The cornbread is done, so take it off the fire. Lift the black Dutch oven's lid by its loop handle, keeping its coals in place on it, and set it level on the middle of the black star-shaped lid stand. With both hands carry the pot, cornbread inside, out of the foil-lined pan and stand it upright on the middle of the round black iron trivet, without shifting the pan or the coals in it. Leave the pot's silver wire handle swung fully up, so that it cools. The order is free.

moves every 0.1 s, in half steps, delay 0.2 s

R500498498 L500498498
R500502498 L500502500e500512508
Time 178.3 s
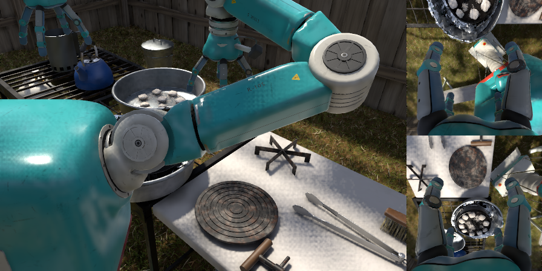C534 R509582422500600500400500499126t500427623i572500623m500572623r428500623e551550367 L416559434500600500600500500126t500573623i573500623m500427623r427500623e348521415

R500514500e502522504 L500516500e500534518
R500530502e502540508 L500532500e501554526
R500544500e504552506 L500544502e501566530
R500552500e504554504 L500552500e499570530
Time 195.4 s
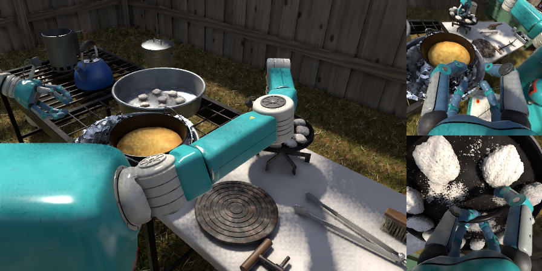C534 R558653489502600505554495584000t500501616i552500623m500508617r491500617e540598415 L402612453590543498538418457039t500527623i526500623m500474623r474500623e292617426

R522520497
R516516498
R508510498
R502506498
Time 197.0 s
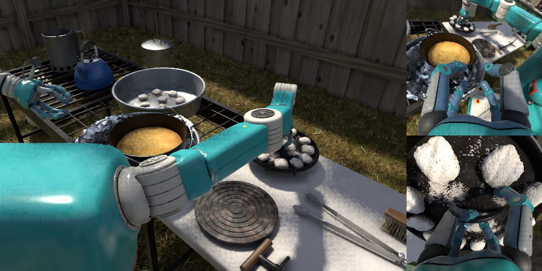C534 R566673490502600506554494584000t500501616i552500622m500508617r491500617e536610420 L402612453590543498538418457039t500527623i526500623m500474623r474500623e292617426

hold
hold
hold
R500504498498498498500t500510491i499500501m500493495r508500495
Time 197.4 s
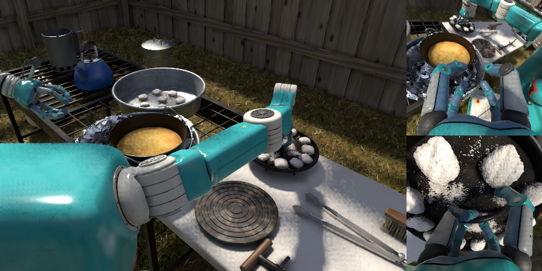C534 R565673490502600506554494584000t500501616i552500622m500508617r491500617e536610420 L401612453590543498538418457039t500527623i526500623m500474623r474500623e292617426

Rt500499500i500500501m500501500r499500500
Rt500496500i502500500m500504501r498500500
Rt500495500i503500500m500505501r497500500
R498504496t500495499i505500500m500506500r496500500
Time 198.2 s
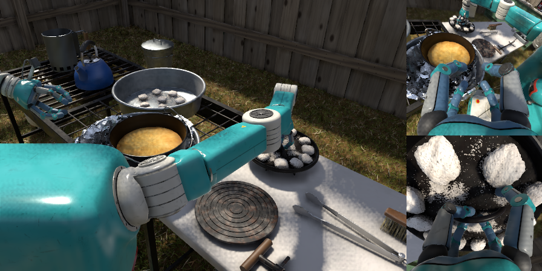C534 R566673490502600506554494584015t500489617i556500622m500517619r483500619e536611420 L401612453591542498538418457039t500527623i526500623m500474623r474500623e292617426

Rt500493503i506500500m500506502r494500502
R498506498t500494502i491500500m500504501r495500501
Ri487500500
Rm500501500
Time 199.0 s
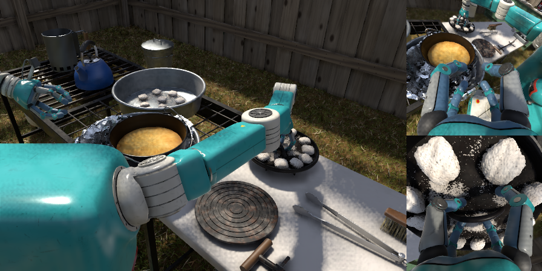C534 R565673490503600505554494584046t500472621i553500623m500532623r469500623e535611421 L401612453591542498538418457039t500527623i526500623m500474623r474500623e292617426

Ri487500500
Ri488500500
Rt500502500i493500499m500491498r508500498
Rt500511496i482500495m500478492r522500492
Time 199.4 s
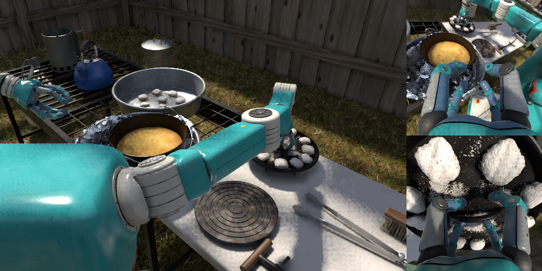C534 R565673490503600506554494584046t500472622i539500623m500532623r468500623e535611421 L401612453591542498538418457039t500527623i526500623m500474623r474500623e292617426

Rt500514495i479500493m500475490r525500490
Rt500493502i499500501m500507502r493500502
R500502498t500485505
R500502498t500480506r480500506
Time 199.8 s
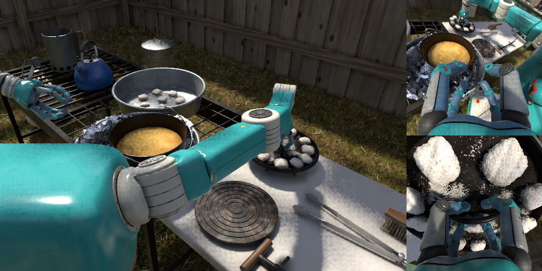C534 R565674490503600505554494584016t500483618i521500618m500512616r488500616e535611421 L401612453590543498538418457039t500527623i526500623m500474623r474500623e292617426

Rt500482504i507500502r491500502
Rt500483504i505500502r496500501
R498506496t500484504i505500502
R498498496t500485503
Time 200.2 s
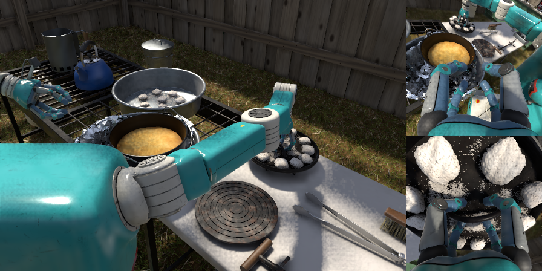C534 R566673490503600506554494584045t500472621i530500622m500531623r469500623e535611421 L401612453591542498538418457039t500527623i526500623m500474623r474500623e292617426

R498482496t500487503i501500500
R498462496500502500500i499500499
R496442496500504500500t500505500i498500499
R486432498498512502500t500511498
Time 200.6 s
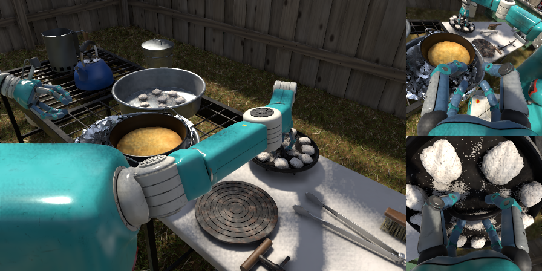C534 R565670489503600505554494584061t500457625i534500624m500531623r468500623e536610420 L401612453590543498538418457039t500527623i526500623m500474623r474500623e292617426

R472430501496526506500t500511498
R460430501494540510500
R448430501492554512500
R440430504490562514500
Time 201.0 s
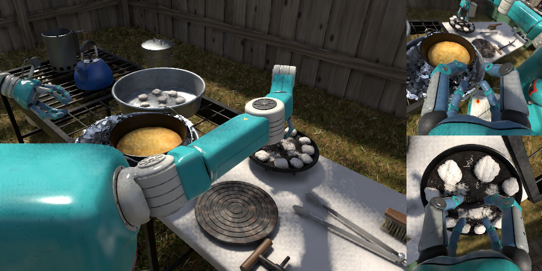C534 R561656489500600502565498576051t500467624i532500623m500531623r468500623e537603419 L401612453590542498538418457039t500527623i526500623m500474623r474500623e292617426

R438432504488562516500
R440442504488562514500
R440458504486564512500
R440476504482562510500
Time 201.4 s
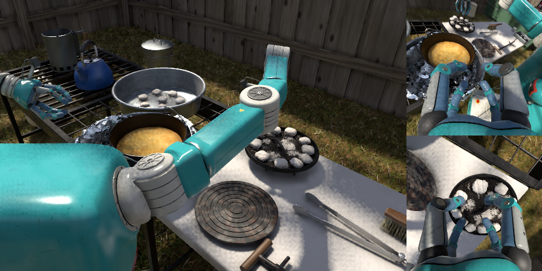C534 R548642490489599496591511539050t500468623i532500623m500531623r468500623e533597422 L401612453590543498538418457039t500527623i526500623m500474623r474500623e292617426

R440490504480562511500
R440498504480562511500
R440498504478562511500
R440498504476560509500
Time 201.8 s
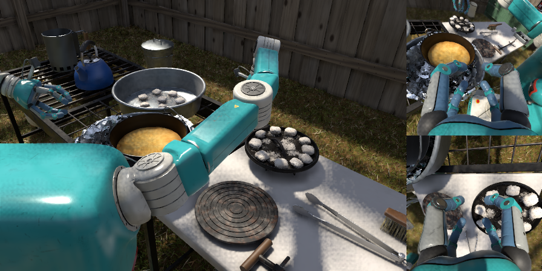C534 R535638491478597490597521492050t500468623i532500623m500531623r468500623e529595426 L401612453590542498538418457039t500527623i526500623m500474623r474500623e292617426

R440498504474560507500
R440500504474560505500e488500510
R442500503472558505500
R440498504470558505500
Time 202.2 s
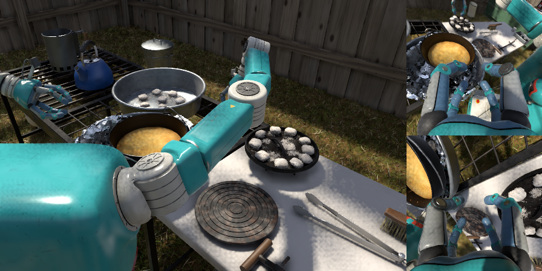C534 R521638492467593485582520446050t500468623i532500623m500531623r468500623e526596428 L401612453590543498538418457039t500527623i526500623m500474623r474500623e292617426

R440500504468558505500
R440504502466556505500
R442510501464554503500
R442516503464552501500
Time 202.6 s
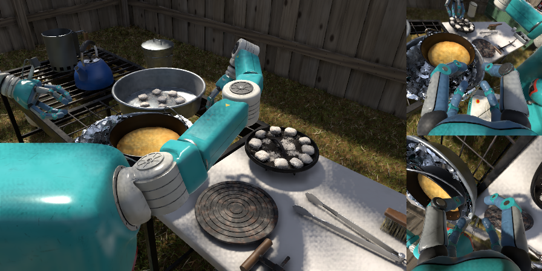C534 R508638492456588480551505414050t500468623i532500623m500531623r468500623e523597431 L401612453590543498538418457039t500527623i526500623m500474623r474500623e292617426

R440520504462552499500
R442522503460550499500
R444522501462548501500
R454518501468540501500
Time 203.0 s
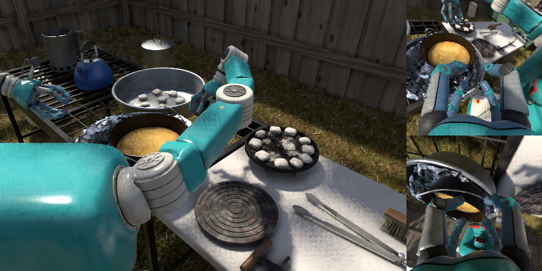C534 R495642493447581474514478403050t500468623i532500623m500531623r468500623e519601434 L401612453590543498538418457039t500527623i526500623m500474623r474500623e292617426

R468512501478530501500
R482504500488516500500
R494500498496506500500
hold
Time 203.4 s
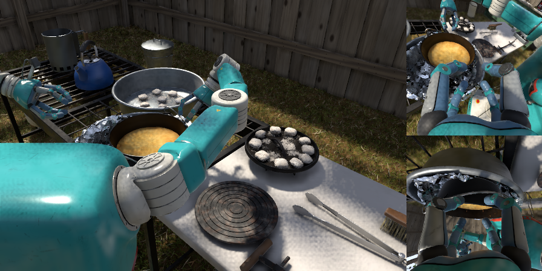C534 R486646493440575472489458410050t500468623i532500623m500531623r468500623e516605435 L401612453591542498538418457039t500527623i526500623m500474623r474500623e292617426

hold
R500496498500500500500
R500500498t500495500i504500500m500505500r495500500
R500506498
R498516498i504500500m500505500
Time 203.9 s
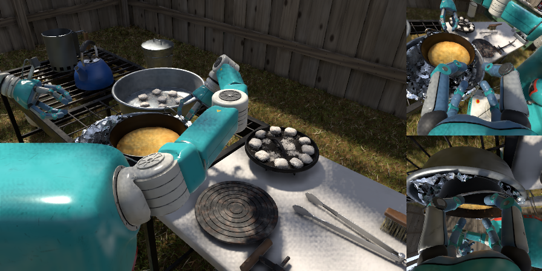C534 R485646493439575472488457411050t500468623i532500623m500531623r468500623e516605435 L401612453590543498538418457039t500527623i526500623m500474623r474500623e292617426

R496524498
R494526496502502502500
R492522494
R490516492
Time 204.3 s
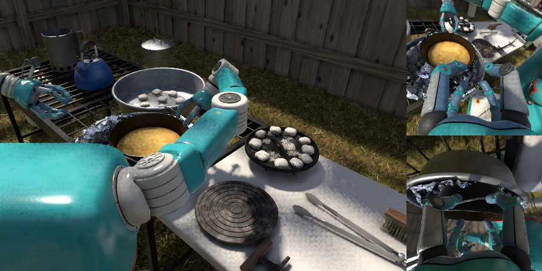C534 R484651493439575472488457411060t500463623i536500623m500536623r463500623e516607435 L401612453590542498538418457039t500527623i526500623m500474623r474500623e292617426

R484512492
R486508492
R490504494
R494500496
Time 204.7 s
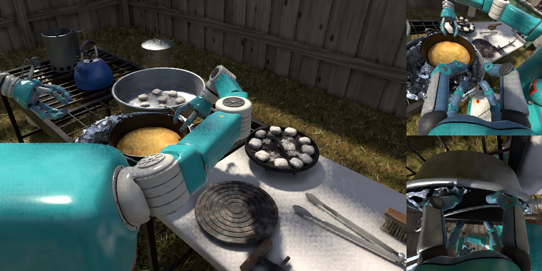C534 R482655492439574473487457410060t500463623i537500623m500537623r463500623e519610434 L401612453590542498538418457039t500527623i526500623m500474623r474500623e292617426

hold
R500498498
hold
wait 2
Ri501500500
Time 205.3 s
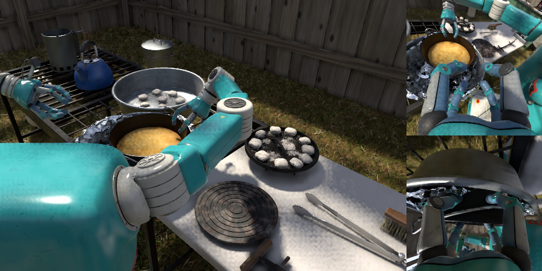C534 R481656491439574473487457410060t500463623i536500623m500537623r463500623e520610433 L401612453590542498538418457039t500527623i526500623m500474623r474500623e292617426

R500500500
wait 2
R500492500t500505500i497500500m500496500r505500500 L504500498t500503500i503500500m500497500r497500500
R500484500t500512500i489500500m500488500r512500500 L508504498
R502470500t500509498i487500497m500487497r513500497 L514508496t500502500
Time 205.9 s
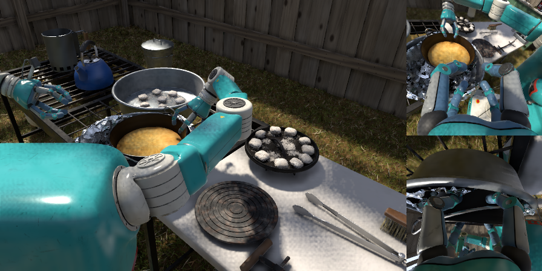C534 R481656491439574473487457411060t500463623i536500623m500537623r463500623e519610434 L401612453590542498538418457039t500527623i526500623m500474623r474500623e292617426

R502458500t500520492i471500488m500471488r529500488 L518510494
R502456498498502498500t500526484i461500475m500462475r538500475 L520512493
R504462498494508498500t500524486 L518512494
R500470498488514496500t500513493i483500490m500485491r515500491 L516510494
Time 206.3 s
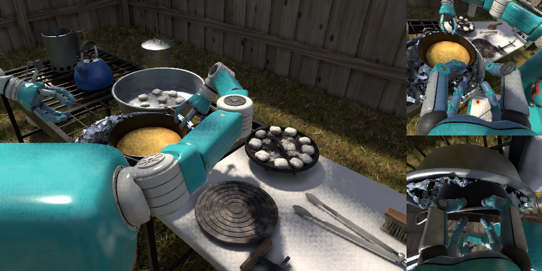C534 R481651492439574473487457410034t500475621i523500620m500522620r478500621e519608434 L404614452591542498538418457045t500529623i529500623m500471623r471500623e293618427

R500478498482522492500t500483511i519500512m500518512r481500512 L514508496
R500482498480526491500t500483511 L514510498
R502482498480526491500t500485508 L514508496
R500482496480526491500t500492503 L514508496
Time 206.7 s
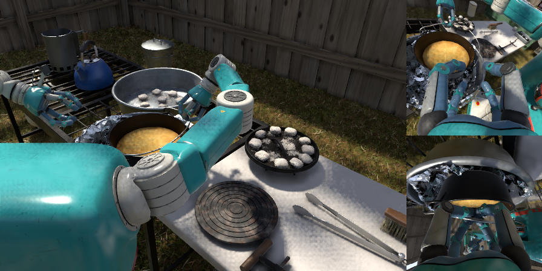C534 R482645492439574473477450416004t500490615i507500614m500507613r493500614e520604434 L408617452591542498538418457045t500529623i529500623m500471623r471500623e295619429

R496480494480526491500t500497501m500504501 L516510496
R490470488480526489500t500499500 L520514495
R484462484480524487500t500501500i501500500 L522514493
R475456479480524487500t500502499 L524516493
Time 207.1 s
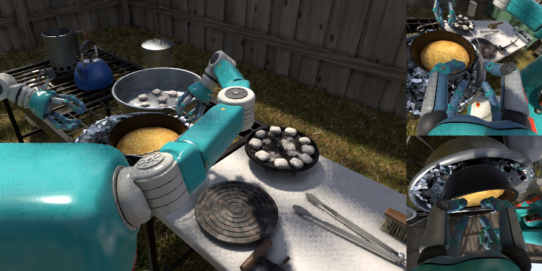C534 R481641491439575473457441432036t500474624i525500623m500524623r476500623e520602433 L411620451590542498538418457045t500529623i529500623m500471623r471500623e297621430

R469454477482522486500 L526518493
R461456477484520486500 L526518493
R455456477486518486500e498464496 L526520493
R451460477488514488500e496466496 L526518493
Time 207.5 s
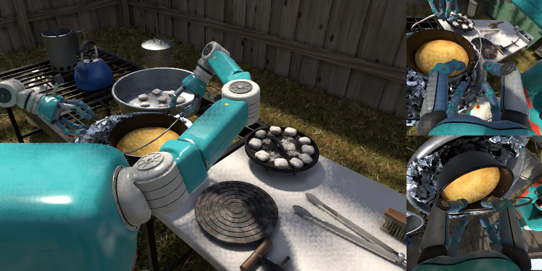C534 R477633487442577473440437450036t500475623i526500623m500525623r476500623e523596431 L416624450591542498538418457045t500529623i529500623m500471623r471500623e301622432

R449466477492512490500i499500499 L524518493
R445472479494510492500 L524518495
R446476481496506490500i499500500 L524516495
R448484483500504488500 L522514495
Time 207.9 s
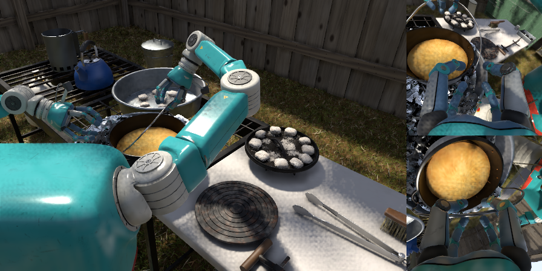C534 R466625482446580472430439463036t500476623i525500623m500525623r476500623e522589430 L422628449591542498538418457045t500529623i529500623m500471623r471500623e305625433

R450488485504502488500 L520514493
R456492487506502488500 L520514493
R460494489506502488500 L518512494502502500500
R470496491504500490500 L514510496
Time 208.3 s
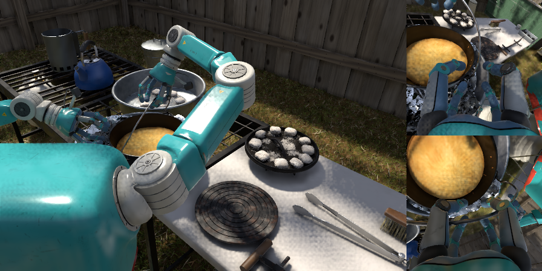C534 R455622479452584473423445466036t500476623i525500623m500525623r476500623e518585431 L427632448591542498538418457045t500529623i529500623m500471623r471500623e309627435

R480496493504500492500 L510506498500500500500
R490496496
hold
hold
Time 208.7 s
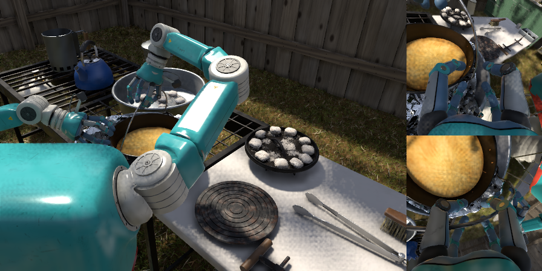C534 R449622477459588476419453465036t500476623i525500623m500525623r476500623e515582432 L430635448590542497537418457045t500529623i529500623m500471623r471500623e312629435

hold
Rt500513502i512500500m500491501r488500500
Rt500521494
Rt500528485i512500500m500490500r488500500
Rt500529478i508500500m500493499r491500500
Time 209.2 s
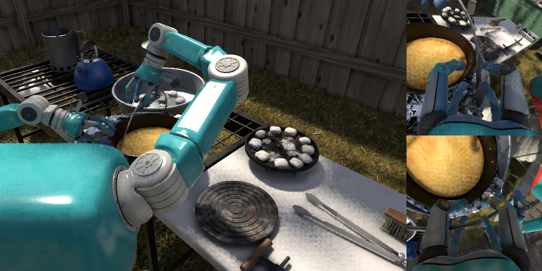C534 R448622477459588477419453465033t500477623i526500623m500524624r474500623e515582433 L430635448590542497537418457045t500529623i529500623m500471623r471500623e312629435

Rt500523480
Rt500517483 L500498498
hold
Rt500505491
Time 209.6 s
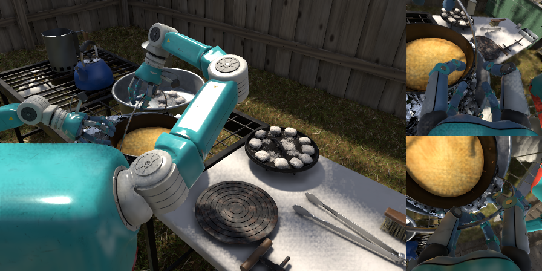C534 R448622477459588477419453465000t500511605i538500623m500514624r462500623e515582433 L430635448590542497537418457045t500529623i529500623m500471623r471500623e312629435

Rt500505488
Rt500504491
Rt500502493
Rt500498497
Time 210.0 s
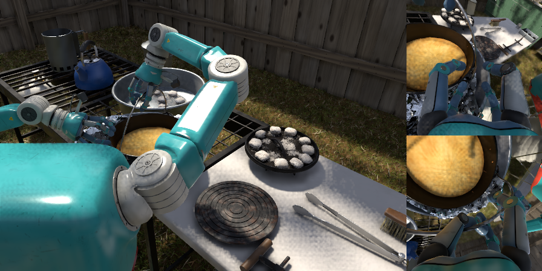C534 R448622477459588477419453465000t500521593i539500623m500514624r460500623e515582433 L430635448590542497537418457045t500529623i529500623m500471623r471500623e312629435

Rt500496500 Lt500495500i496500500m500504500r504500500
Rt500494502 L506498498i495500500m500505500r505500500
Rt500495501 L514502498t500495500
Rt500497498 L522504495t500495500i495500500m500505500r505500500
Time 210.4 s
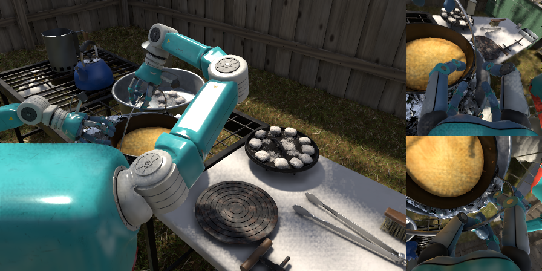C534 R448622477459588477419453465000t500519589i539500623m500513623r460500623e515582433 L430635448590542497537418457041t500527623i528500623m500472623r472500623e312629435

Rt500501493 L528506495t500495500i495500500m500505500r505500500
Rt500505490 L532508495t500495500i495500500m500505500r505500500
R500498498t500509489 L532508495t500495500i495500500m500505500r505500500
Rt500511492 L524504495t500495500i495500500m500505500r505500500
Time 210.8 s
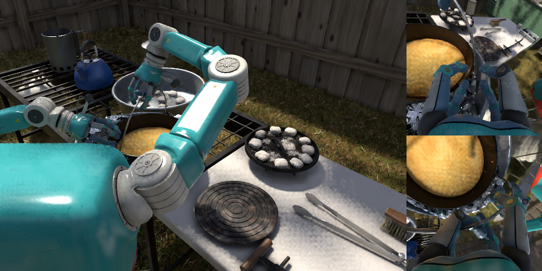C534 R448622477459588477419453465000t500516586i539500623m500513623r460500623e515582433 L435637447591542497537418457030t500521623i522500623m500478623r478500623e316629437

Rt500511498 L514502496t500495500i495500500m500505500r505500500
Rt500507506 Lt500495500i495500500m500505500r505500500
Rt500501514 Lt500495500i495500500m500505500r505500500
Rt500492520 Lt500495500i495500500m500505500r505500500
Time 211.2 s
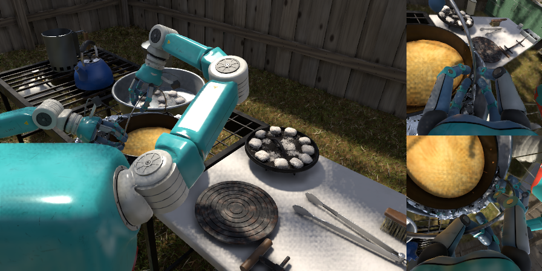C534 R448623477459588476419453465000t500526583i539500623m500514624r460500623e515583433 L440638447590543497537418457018t500515623i517500623m500483623r483500623e321631438

Rt500484523 Lt500495500i495500500m500505500r505500500
Rt500483518 Lt500495500i495500500m500506500r505500500
Rt500486507 Lt500495500i494500500m500507499r506500500
R502498498500500498500 Lt500499500i494500500m500508499r506500500
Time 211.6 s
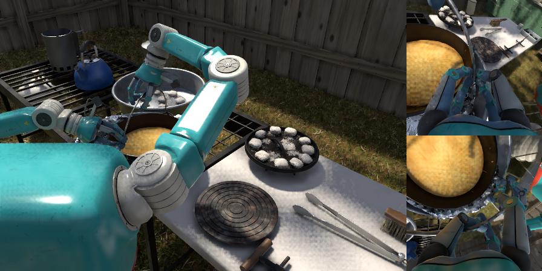C534 R448622477459588476419453465000t500517604i539500623m500516624r460500623e515582433 L440638447590542497537418457009t500509624i512500623m500486624r488500623e321631438

Lt500500499i494500499m500509498r506500499
R500498498 Lt500497499i497500499m500506498r504500499
Lt500484491i481500487m500521486r519500487
Lt500473480i467500471m500535469r533500470
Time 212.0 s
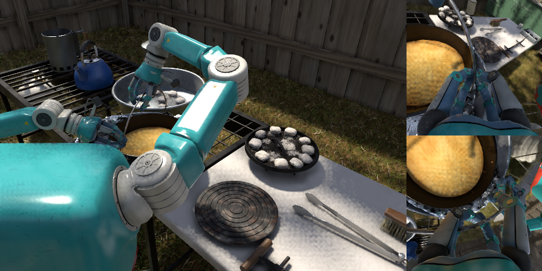C534 R448622477459588476419453465000t500506607i539500623m500514624r460500623e515582433 L440638447590543497537418457006t500509624i508500624m500490625r492500624e321631438

Lt500468471i461500456m500542454r539500455
Lt500470473i464500460m500539457r537500458
Lm500538458r537500459
hold
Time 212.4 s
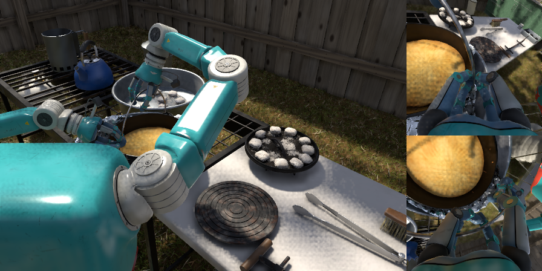C534 R448622477459588476419453465000t500506607i539500623m500513624r460500623e515582433 L440639448590543498538418457000t500504622i503500621m500494622r495500622e321631438

Rt500495505
Rt500511488
Rt500514485
Rt500515485
Rt500509488
Rt500508485
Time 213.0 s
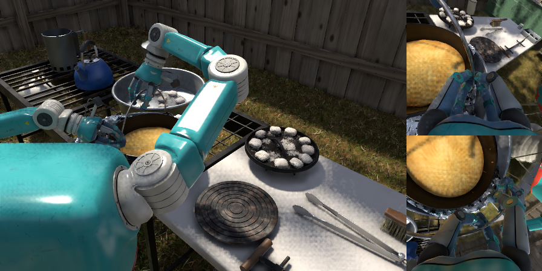C534 R448622477459588476419453465000t500516599i539500623m500513624r460500623e515582433 L440639447590543498537418457000t500503622i503500621m500494622r494500622e321631438

Rt500507485
Rt500505487
Rt500503489
Rt500501492
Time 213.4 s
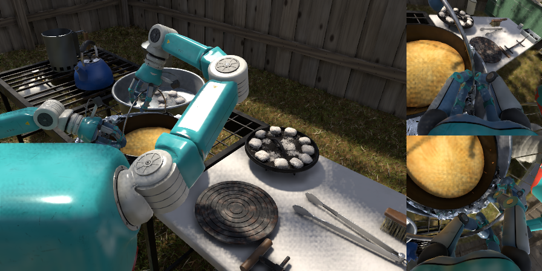C534 R448623477460588476419453465000t500522589i539500623m500514624r460500623e515582433 L440639447590543497537418457000t500503622i503500621m500494622r494500622e321631438

Rt500500494
Rt500499496
Rt500500499
Rt500501501
R502486500t500503503 L496492496
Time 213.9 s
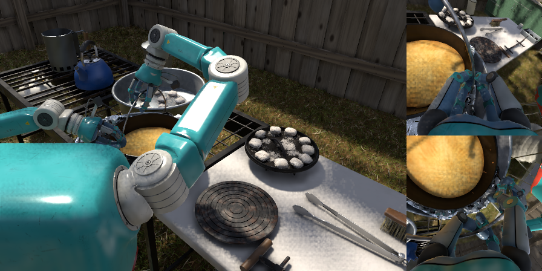C534 R448623477459588476419453465000t500520588i539500623m500513624r460500623e515582433 L440639447590543497537418457000t500503622i503500621m500494622r494500622e321631438

R504482500t500504504 L496490496
R504476500t500507501 L496486494
R504470498t500508494 L496482494
R504464498t500510484 L494478494
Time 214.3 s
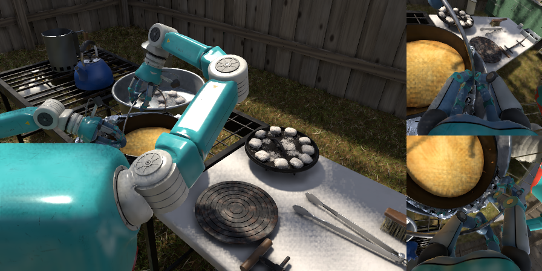C534 R448622477459588476419453465000t500519597i539500623m500514624r460500623e515582433 L440639447590543497538418457000t500503622i503500621m500494622r494500622e321630438

R504456498t500511482 L496476494
R504450498 L498480492i465500461
R504446498 L498482492502500498500
R504448498t500515479 L496486496t500473476i466500465m500536463r536500463
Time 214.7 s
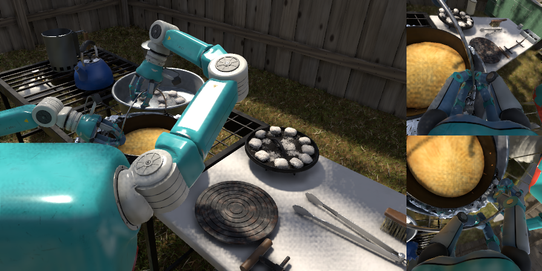C534 R449620477460588475419453466000t500516604i539500623m500515624r460500623e514581432 L440636448590543497538418457000t500504622i503500621m500494622r495500622e321629438

R502452498t500518476 L496490496t500477482i472500474m500531472r531500472
R502458498t500520476 Lt500478483i472500476m500530474r530500474
Rt500520476 Lt500475480i469500471m500533469r533500469
Lt500472476i466500465m500536464r535500464
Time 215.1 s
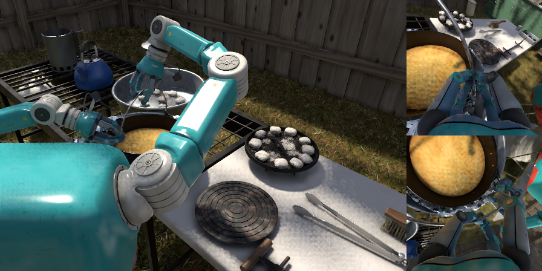C534 R450617477459588475419453466000t500511610i539500623m500515624r460500623e514580432 L440634447591542497537418457000t500505622i503500621m500494622r495500622e321628438

Rt500520476 Lt500470472i464500460m500538458r537500458
Rt500520476 Lr537500459
Lr537500459
Rt500521476 Lt500470473i464500461m500538459
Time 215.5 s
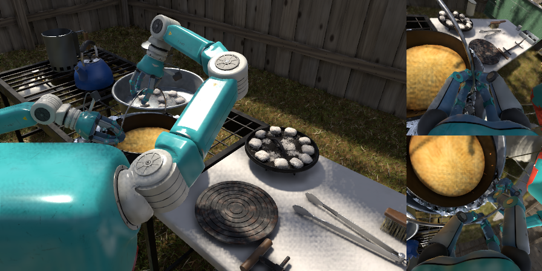C534 R450616477459588475419453466000t500511612i539500623m500516625r460500623e514580432 L440634447591542497537418457000t500505623i504500621m500494622r495500622e321628438

Rt500522477 Lt500472476i466500465m500536463r535500464
Lt500477482i472500475m500530473r529500474
Rt500522477 Lt500483487i479500483m500523481r522500482
Rm500495497 Lt500490492i488500491m500514489r514500490
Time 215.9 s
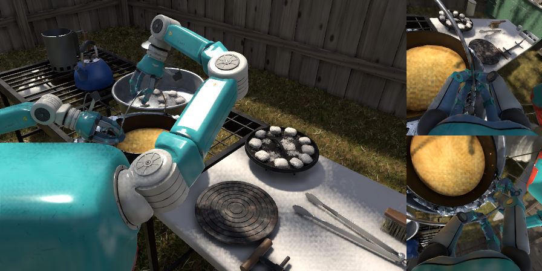C534 R450616477459588475419453466000t500509616i539500623m500517625r460500623e514580432 L440634447591542497537418457000t500505623i504500621m500494622r495500622e321628438

Rt500518477m500486494 Lt500496497i498500498m500504497r504500497
Rt500507489m500490496 Lt500498499i500500499m500502499r501500499
Rm500492498
Lt500497498i499500500m500503498
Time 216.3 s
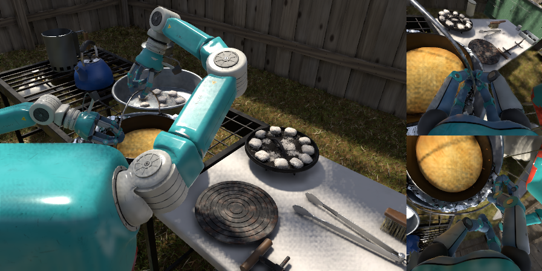C534 R450611477459588477419453465000t500525602i539500623m500521625r460500623e514578432 L440634447591542498537418456001t500507623i505500621m500492622r494500622e321628438

Rm500492498 Lt500500499i504500502m500499500r498500501
Lt500498499i502500502m500502500r501500501
Lt500498500i501500502
Lm500503500r503500500
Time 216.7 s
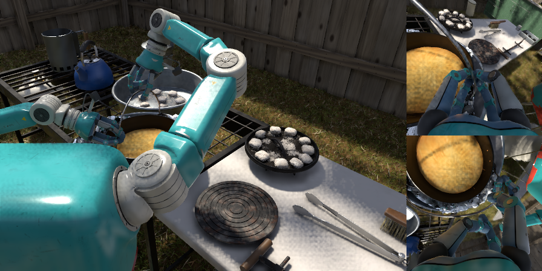C534 R450612477459588477419453465000t500526601i539500623m500522626r460500623e513578432 L440634447591542497537418456004t500508623i507500622m500491623r492500623e321629438

Li498500501m500504500
Lt500500498i500500498m500502498r502500498
Lt500497497i496500496m500505496r506500496
Li496500496m500505496
